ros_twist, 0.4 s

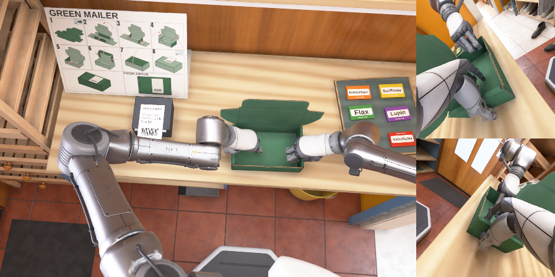R 501 -107 32, 1 16 -99, 1 99 16, 7, tips 17 33 123, 23 55 120, 6 58 76, -11 47 60. L 517 65 19, 7 2 -100, -15 99 1, 57, tips 10 0 134, 17 -100 136, 7 -47 80, -11 -43 71. Base. Camera 128 144 1246, 33 3 -94, 7 -100 -1

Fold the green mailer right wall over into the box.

right_twist: {linear: {x: -0.003, y: -0.015, z: 0.050}, angular: {x: -0.28, y: -0.01, z: -0.04}}
right_gripper: {position: 0.011}
right_thumb: {thumb_x: -0.002, thumb_y: -0.002, thumb_z: 0.000}
right_index: {index_x: 0.003, index_y: 0.012, index_z: -0.001}
right_middle: {middle_x: 0.000, middle_y: -0.004, middle_z: -0.001}
right_ring: {ring_x: 0.000, ring_y: 0.000, ring_z: 0.002}
left_twist: {linear: {x: 0.001, y: 0.000, z: -0.001}, angular: {x: 0.00, y: 0.00, z: 0.00}}
left_gripper: {position: 0.043}
left_thumb: {thumb_x: 0.000, thumb_y: 0.000, thumb_z: 0.000}
left_index: {index_x: 0.000, index_y: -0.002, index_z: 0.000}
left_middle: {middle_x: 0.000, middle_y: 0.000, middle_z: 0.000}
left_ring: {ring_x: 0.000, ring_y: 0.000, ring_z: 0.000}
cmd_vel: {linear: {x: 0.000, y: 0.000}, angular: {z: 0.000}}
